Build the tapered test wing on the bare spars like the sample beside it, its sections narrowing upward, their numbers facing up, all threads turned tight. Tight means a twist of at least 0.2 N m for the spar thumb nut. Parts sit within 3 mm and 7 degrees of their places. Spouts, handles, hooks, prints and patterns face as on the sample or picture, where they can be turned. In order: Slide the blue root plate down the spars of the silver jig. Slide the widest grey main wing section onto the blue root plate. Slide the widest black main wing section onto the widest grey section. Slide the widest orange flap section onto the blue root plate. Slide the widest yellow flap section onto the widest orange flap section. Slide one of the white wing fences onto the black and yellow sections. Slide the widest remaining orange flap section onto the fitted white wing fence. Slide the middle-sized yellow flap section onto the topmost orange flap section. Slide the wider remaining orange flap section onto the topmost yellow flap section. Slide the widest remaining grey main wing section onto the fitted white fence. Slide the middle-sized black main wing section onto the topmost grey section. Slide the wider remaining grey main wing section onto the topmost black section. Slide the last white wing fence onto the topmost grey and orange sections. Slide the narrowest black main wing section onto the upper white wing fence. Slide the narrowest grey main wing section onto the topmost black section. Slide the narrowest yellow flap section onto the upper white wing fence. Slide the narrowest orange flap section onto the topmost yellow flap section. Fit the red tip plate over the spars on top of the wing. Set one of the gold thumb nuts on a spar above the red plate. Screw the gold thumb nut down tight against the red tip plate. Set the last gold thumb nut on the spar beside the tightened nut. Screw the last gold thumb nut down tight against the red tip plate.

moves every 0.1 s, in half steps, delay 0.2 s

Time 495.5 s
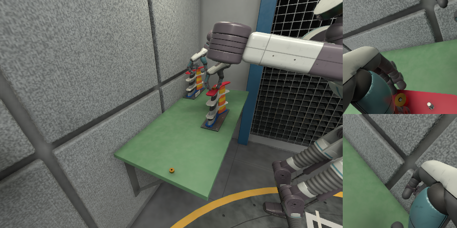C530 R547575528500600500401500512031t524522636i524594637m509554593e670550578 L567590485500600500600500507035t521470653i533415654m509415654e549516382

hold
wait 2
L502500500
L504500499t500499500i500501500m500501500
L504500499498498500500t500496500i500505500m500504500
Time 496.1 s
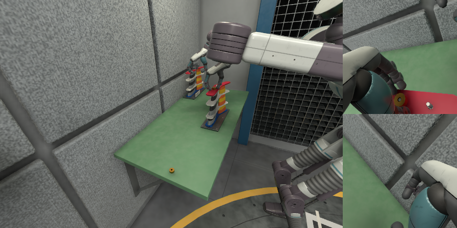C530 R547575528500600500401500512031t524522636i524594637m509554593e670550578 L567590485500600500600500507035t521470653i533415654m509415654e549516383

hold
L500500500500500500500t500496500i500505500m500504500
L500500500t500496500i500505500m500505500
Li500505500
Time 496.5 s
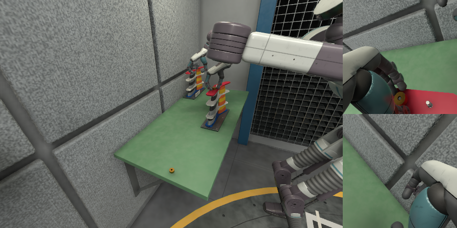C530 R547575528500600500401500512031t524522636i524594638m509554593e670550578 L568590485500600500600500508028t521467653i533419655m509418654e550516383

Lt500497500i500505500m500505500
Lt500496500i500505500m500505500
Lt500501500i500501500m500505500
Lt500495499i500503499m500502499
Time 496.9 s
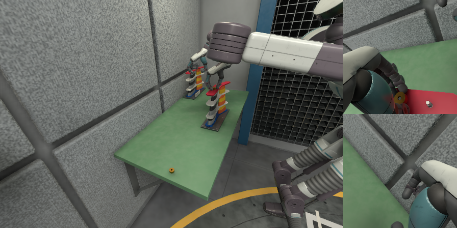C530 R547575528500600500401500512031t524522636i524594638m509554593e670550578 L568590485500600500600500508020t521464653i534424655m509423654e550516383

Lt502480494i498509497m499508496
Lt503473491i498513495m499511494
L500500500500506500500
L498500500500534500500t503475491i498513495m500512495e494488469
L499500502500566500500t503474491i498513495
L500498502500582500500t503471489i497515495m499513494
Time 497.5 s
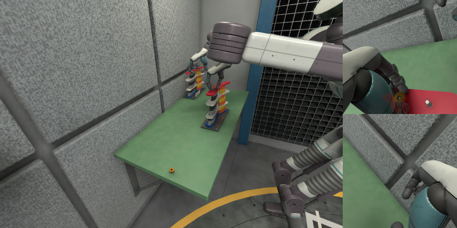C530 R547575528500600500401500512031t524522636i524594638m509554593e670550578 L568590485500600500600500506014t522460653i534426654m508426654e549516383

L501498504502584500500t502467487i497516494m499514494e487514408
L501500504502584500500i496517494m499515493e491512409
L503500503502586500500t502465486i497518493
L503500503502586500500e496522420
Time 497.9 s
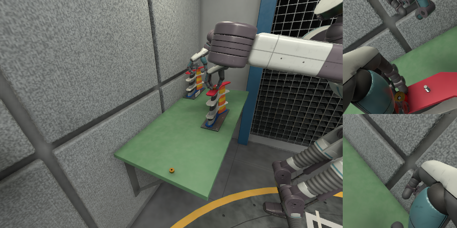C530 R547575527500600500401500512031t524522636i524594638m509554593e670550578 L568590485500600499589500454013t523460653i534427654m508427653e547516367

L502498501501578498500
L503498503501550498500i496517493
hold
hold
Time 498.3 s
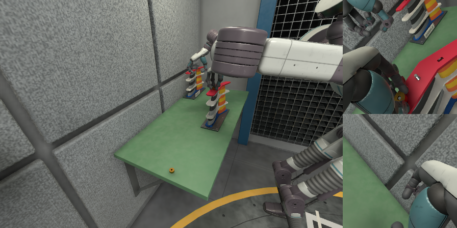C530 R547575528500600500401500512031t524522636i524594638m509554593e671549577 L568590485499600499546499411013t523460653i535427654m508427654e547519352

hold
L507498502502516500500
L509498504502532500500
L509498504500536498500
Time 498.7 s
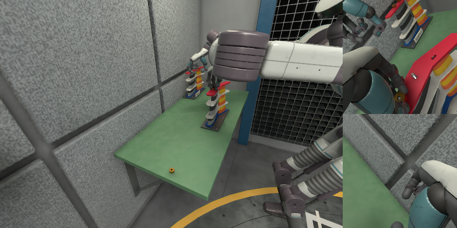C530 R547575528500600500401500512031t524522636i524594638m509554593e671549577 L568590485500600499538500408013t523460653i534427654m508427654e546520350

L509498502500538498500e500502492
L511498501500538500500e499510496
L511498501500538500500e497518497
L510498499500538498500t501465485e497518497
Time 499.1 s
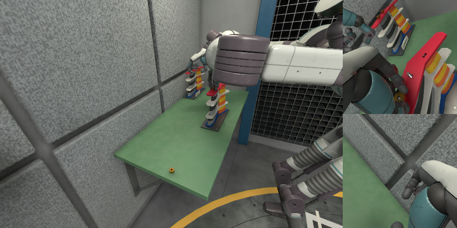C530 R547575528500600500401500512031t524522636i524594637m509554593e671549577 L569590485500600500514500401013t523460653i534427654m508427654e546522347

L510500499500538498500
L510500499500538498500
L510498498498540499500
L510498498498540499500
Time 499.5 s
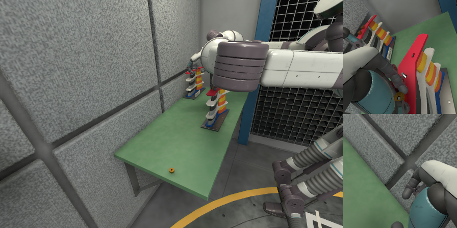C530 R547575528500600500401500512031t524522636i524594638m509554593e671550578 L569590485499600500487500401013t522460653i533427654m508426654e546526346

L510500498498536499500e496526516
L510498498500522498500
L510498498500510498500
Lt500466486
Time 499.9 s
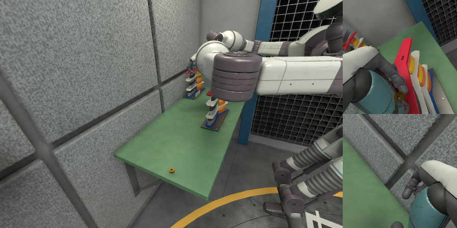C530 R547576528500600500401500512031t524522636i524594638m509554593e671550578 L568590485499600501461500408013t522460653i534427654m508426654e545532349

hold
L510500498498504499500
L511500495498514500500
L513500495498524500500
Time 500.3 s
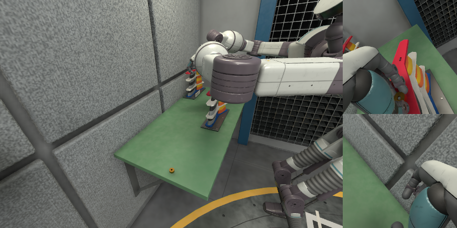C530 R547575528500600500401500512031t524522636i524594638m509554593e671550578 L568590485500600501457501410013t522460653i534427654m508426654e545534349

L511500495498530499500
L511500493498530499500
L511500493498520499500
hold
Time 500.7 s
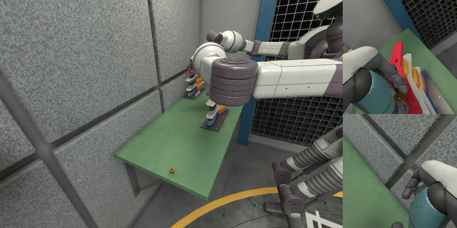C530 R547576528500600500401500512031t524522636i524594638m509554593e671550578 L568590484499600501445501417013t522460653i533427654m508426654e544537351

hold
L504500499498492499500t500474490i498513495m500512495e500486502
L499500504498484499500t500491498i499505499m500504499
L499500502498488500500t500501500i500499500m500499500
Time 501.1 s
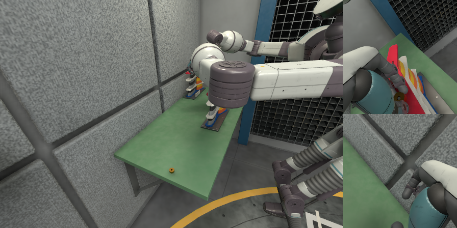C530 R547576528500600500401500512031t524522636i524594638m509554593e671550578 L568590484500600501439501421013t522460653i533427654m508426654e544539353

L499500502
Li500499500m500499500
Lt500500499i500499500m500499500
Lt500501500i499497500m500497500
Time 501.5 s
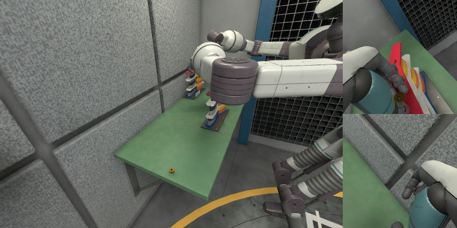C530 R548575528500600500401500512031t524522636i524594638m509554593e671550577 L568590485500600500445500417017t521463653i534426655m508425654e544536352

Lt499505500i499492500m500493500
Lt499506500i499490499m501494500
Lt499504500i500493500m501495500
Lt500501500i501498500
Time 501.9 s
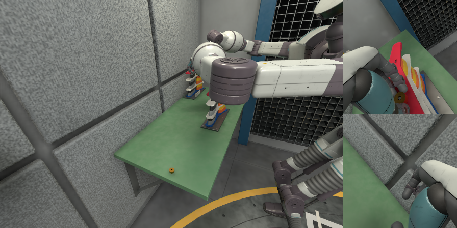C530 R547575528500600500401500512031t524522636i524594638m509554593e671550578 L568590485500600500445500417022t522464653i533422655m508422654e544536353

L500500500500496500500t500501500i501499500m501497500
L500500500500470500500i500499500
L500500498500444500500i500499500
L501498498500432500500e509434471
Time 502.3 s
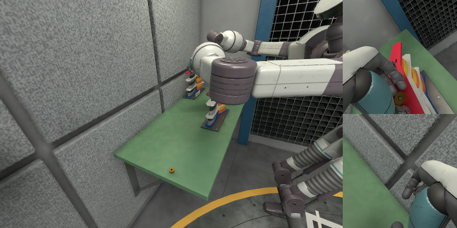C530 R547575528500600500401500512031t524522636i524594637m509554593e671550578 L568590485500600500446500416032t521468653i534416654m509417654e544536352

L502498500502432501500
L500500500502436501500
L500500500502436500500e506470500
Re500500500 L500500500500434500500
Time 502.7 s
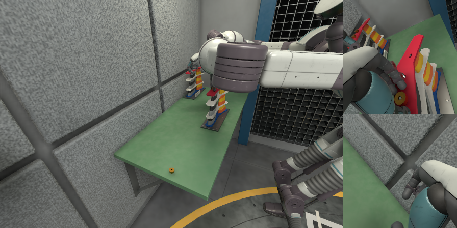C530 R547575528500600500401500512031t524522636i524594638m509554593e671550578 L568590485500600499489499401034t521469653i534415654m509415654e546524347

L500498502500432502500
L502504500500428502500
L500498502500420502500e502476555
L500502502499414502500
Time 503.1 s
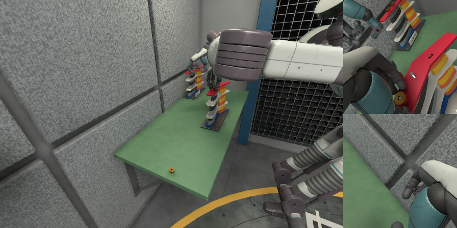C530 R547576528501600500401501512031t524522636i524594638m509554593e670550578 L568590485501600500537499407034t521469653i534415654m509415654e547519349

L500500502499406502500e506472597
L500500502499402502500
L500500502498400500500e515484614
L502502501496408501500
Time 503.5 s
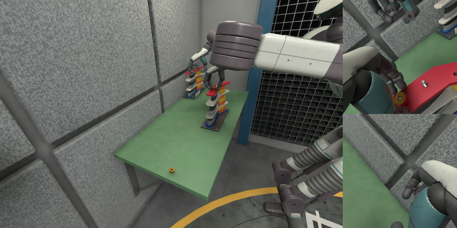C530 R547575528500600500401500512031t524522636i524594638m509554593e670550578 L568590485501600501585500447034t521469653i534415654m509415654e547515364

L502500500497442503500
hold
L500500498498496500500
hold
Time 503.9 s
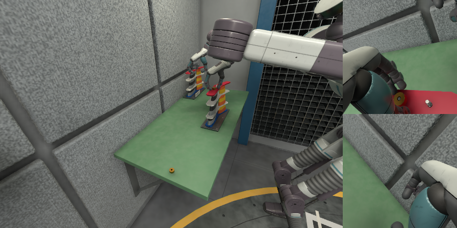C530 R547576528500600500401500512031t524522636i524594638m509554593e671550578 L568590485500600501600500506034t521469653i534415654m509415654e550514382

L500500500498500500500t500499500i500501500m500501500
Lt500496500i500504500m500504500
hold
Lt500496500i500504500m500505500
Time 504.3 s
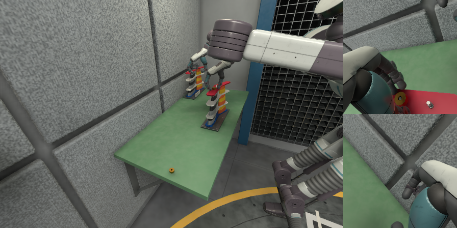C530 R547575528500600500401500512031t524522636i524594638m509554593e671550577 L568590485500600500600500508034t521469653i534415654m509415654e550514383

Lt500497500i500504500m500505500
Lt500497500i500504500
Lt500497500i500504500m500505500
Lt500502500i500504500m500505500
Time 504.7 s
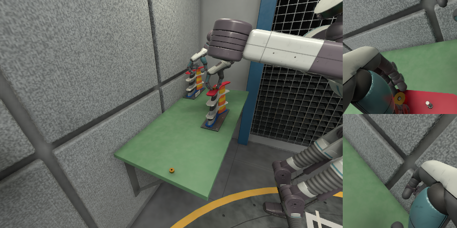C530 R547575528500600500401500512031t524522636i524594638m509554593e671550578 L568590485500600500600500508024t521465653i534420654m509421654e550514384

Li500504500m499500500
Li500504500m500499500
Li500504500
Lt500494499i499502499m500503499
Lt502480495i498508497m499510496
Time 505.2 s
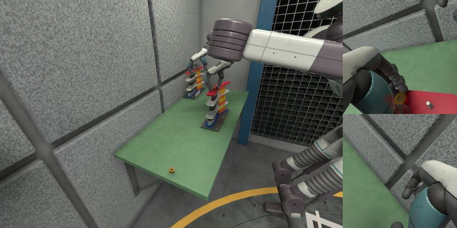C530 R547575528500600500401500512031t524522636i524594638m509554593e671550578 L568590485500600500600500508021t521466653i534426655m509423655e550514383

Lt503468489i497514494m499516493
L502500500500502500500t503473491i498513495m499513494
L500500500500514500500t502477493m499512495
L500500502498528499500t502476492m499513495e496494476
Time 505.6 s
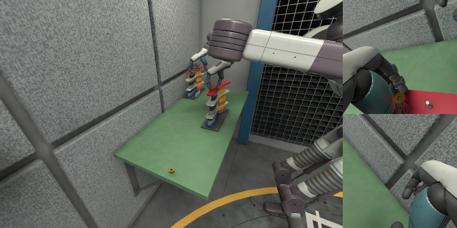C530 R547575528500600500401500512031t524522636i524594638m509554593e671550578 L568590485500600500600500508015t522462652i533427654m509425654e550514384

L501500504500536498500t502472490i497515495m499514494
L501500506500536500500t502468488i497517494m499515493
L501500506500536500500t501466486i497518493m499516492
L503500505500536500500t500467487m500515493e494498462
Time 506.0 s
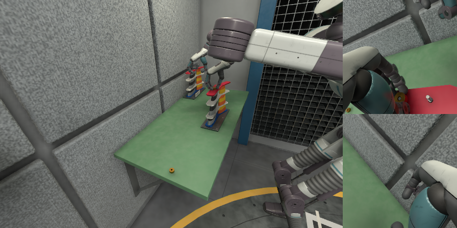C530 R547575528500600500401500512031t524522636i524594638m509554593e670550578 L568590485500600499599500487015t524462653i533427654m508426654e549513379

L502500501502536500500
L500500502502532500500
L500500502501520498500t498468487i497514494m499517492
hold
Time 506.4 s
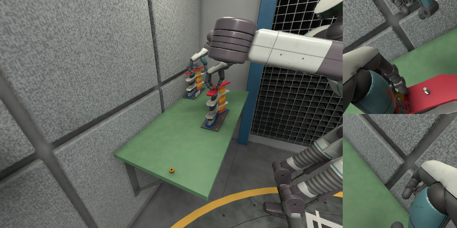C530 R547575528500600500401500512031t524522636i524594638m509554593e671550578 L568590485499600499593500463013t526460652i534429654m509426654e548513372

hold
L500500502500502500500t496468487m500516492
hold
hold
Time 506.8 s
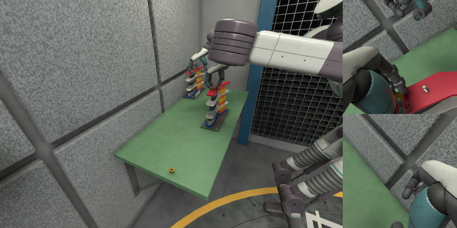C530 R547575528500600500401500512031t524522636i524594638m509554593e671550578 L569590485500600499590499457012t526460652i533430653m507426654e548514369

Lt495468487
L500500502500502500500
L503500503500514500500
L503500505500528500500t494468487e498500478
L503500505502536500500
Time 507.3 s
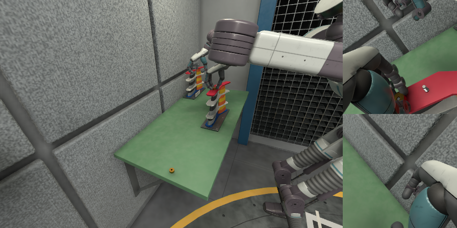C530 R547575528500600500401500512031t524522636i524594638m509554593e671550578 L569590485500600499590500455012t525460652i533430653m507426654e548514369

L503500505502538500500
L503500503501536498500t494468487i498512495
L503500503500536498500
L505500503500536500500e498508468
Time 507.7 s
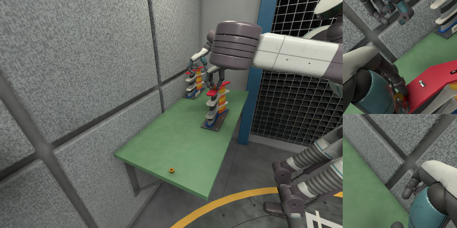C530 R547575527500600500401500512031t524522636i524594638m509554593e670550578 L569590486499600499576500435012t524460652i533431653m507426654e547516363

L505500503502536500500
L505500503501524498500t492469487
L502500501500488500500
hold
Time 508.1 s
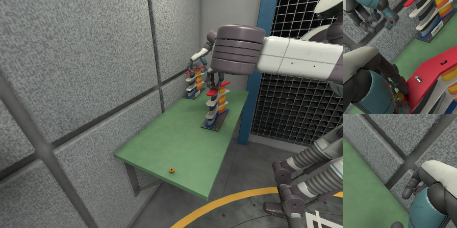C530 R547575528500600500401500512031t524522636i524594638m509554593e671550578 L569590485499600499558500419012t525460652i534429653m507427654e547517356

L503500505
hold
hold
L506498509501518498500
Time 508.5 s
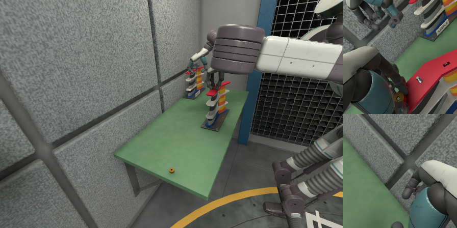C530 R547575528500600500401500512031t524522636i524594638m509554593e671550578 L569590485499600499565500424012t522460652i534429653m507426654e547517357

L509498512501532498500
L511498510501536498500e499508480
L500500502500498500500
L503500503t493469487i496515495
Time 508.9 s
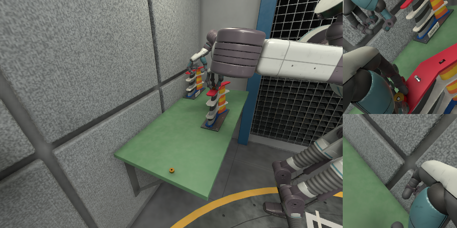C530 R547575527500600500401500512031t524522636i524594638m509554593e670550577 L569590485500600499554500416012t523460652i534429653m507427654e546519355

hold
hold
L503500503
hold
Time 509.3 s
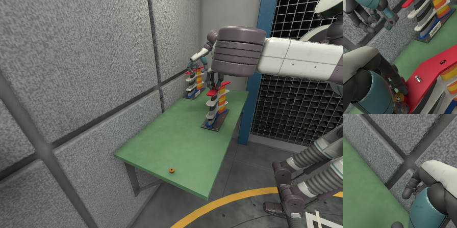C530 R547575528500600500401500512031t524522636i524594638m509554593e671549578 L569590485499600499558500419013t521461652i533429654m507427654e547518355

L506500507500512500500
L511500510501524498500
L513500509501532498500
L500500502500498500500
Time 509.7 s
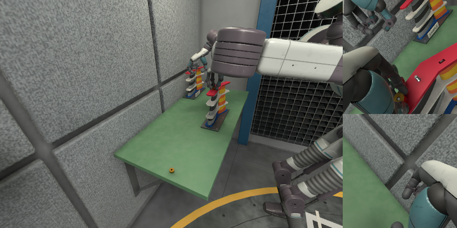C530 R547575528500600500401500512031t524522636i524594638m509554593e671549578 L569590485499600499554500416013t521461652i533429654m507427654e546519354

Lt492468486i498515493
hold
hold
L500500502500504500500i497513495
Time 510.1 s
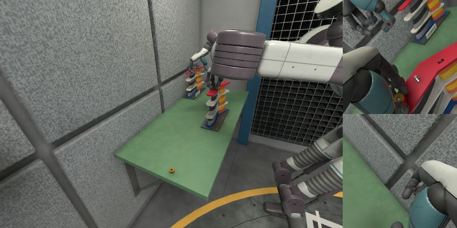C530 R547575528500600500401500512031t524522636i524594637m509554593e671549578 L569590485499600500554500416013t521461652i534430654m507426654e546520353

hold
L505500505500512500500
L510500506500524498500
L512500505501532498500e500504485
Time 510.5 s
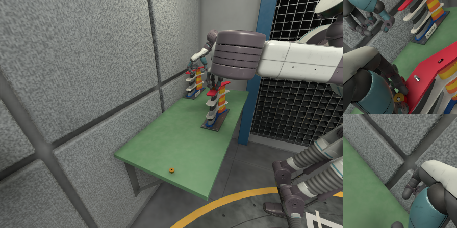C530 R547575528500600500401500512031t524522636i524594638m509554593e671550578 L569590485499600499553500415013t521461652i534429654m507426654e546520354

L505500503501532498500i499508497m501520491e501500481
L500498502500522498500i500501500m500521490
L500498502500510500500
hold
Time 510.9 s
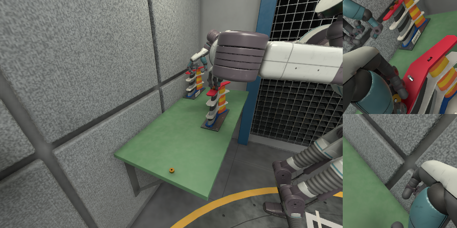C530 R547575528500600500401500512031t524522636i524594638m509554593e671549577 L570590486500600500535500406010t518460652i532438651m509423655e546520351

hold
L502500501500516498500
L502500501500528498500
L502498500500532498500
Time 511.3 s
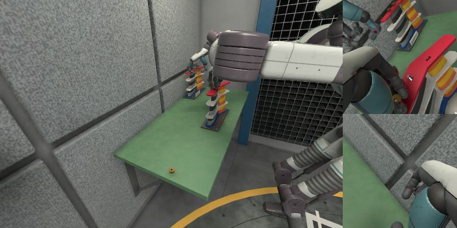C530 R547575528500600500401500512031t524522636i524594638m509554593e671549577 L571590486499600500532500405010t518460652i532437651m508423655e546520350

L504498499500530500500t496469487i499501499m500523488
L504500501500520500500
hold
L496498501t497471488i499506497m499520490
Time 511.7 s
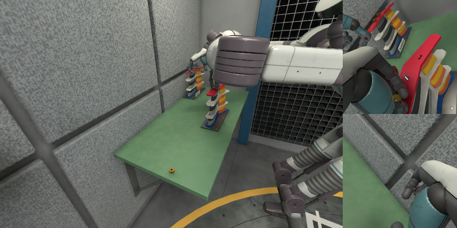C530 R547575528500600500401500512031t524522636i524594638m509554593e671549577 L571590485499600500512500401009t520459652i532437651m508423655e546522348

hold
L492498502t498479492i500503498m499516493
L484498500500490500500t499493498i500497501m499506498
L477498500500480500500t499500500i501495502m499500500
